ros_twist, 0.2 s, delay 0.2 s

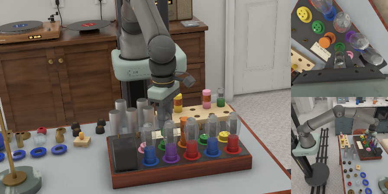R 720 -3 136, 0 0 -100, 77 -64 0, 30. Base. Camera 1767 -186 675, -91 11 -39, 15 99 -7

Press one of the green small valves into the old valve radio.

twist: {linear: {x: 0.000, y: 0.000, z: -0.039}, angular: {x: 0.00, y: 0.00, z: -0.04}}
gripper: {position: 0.001}
cmd_vel: {linear: {x: 0.000, y: 0.000}, angular: {z: 0.00}}
